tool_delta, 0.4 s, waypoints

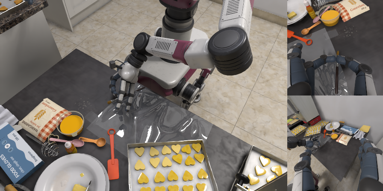R -355 434 776, 14 45 -88, -99 12 -9, 126, tips 0 -75 145, 23 74 147, 0 74 147, -23 74 147. L -118 704 518, -55 70 -45, -47 18 87, 0, tips 0 11 129, 23 -88 140, 0 -5 130, -23 -90 139. Camera 755, 0 81 59, 100 0 0

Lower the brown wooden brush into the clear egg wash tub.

R500500500 L460502471496477497516t500507501i500485490m500489501r500488491
